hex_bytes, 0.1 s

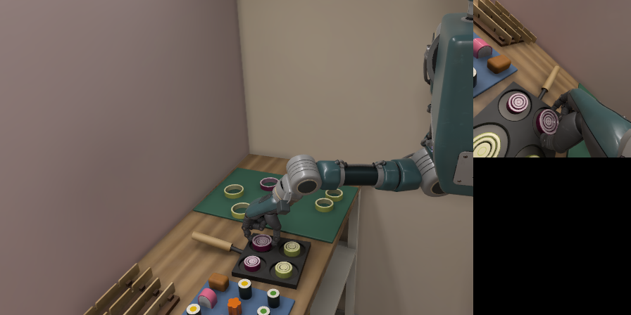R 8 631 816, -1 100 2, -92 -2 38, 31, tips 15 15 124, 15 78 125, 7 43 72, -10 40 65, -21 39 59. Base. Camera 660, -4 43 90, 100 9 0

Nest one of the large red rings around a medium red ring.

800800800800800800A638007F380080080E800800800800800800800800800800800800800
